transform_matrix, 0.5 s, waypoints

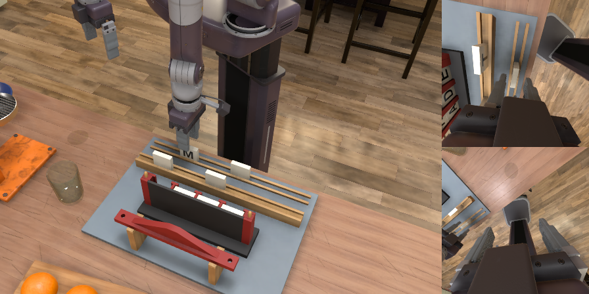R 349 -28 258, 0 0 -100, 0 -100 0, 94. L 290 231 82, 1 -2 -100, -92 -39 0, 38. Base. Camera 738 855 892, -45 -50 -74, -76 66 1
right matrix: 1.000 0.000 -0.002 0.349 0.000 -1.000 -0.001 -0.028 -0.002 0.001 -1.000 0.258; gripper: 0.094
left matrix: 0.386 -0.922 0.010 0.290 -0.922 -0.386 -0.019 0.231 0.022 -0.002 -1.000 0.082; gripper: 0.038
base: 0.000 0.000 0.000

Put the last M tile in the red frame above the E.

right matrix: 1.000 0.000 -0.003 0.350 0.000 -1.000 -0.001 -0.028 -0.003 0.001 -1.000 0.258
left matrix: 0.402 -0.916 0.004 0.291 -0.915 -0.402 -0.027 0.232 0.026 0.007 -1.000 0.060
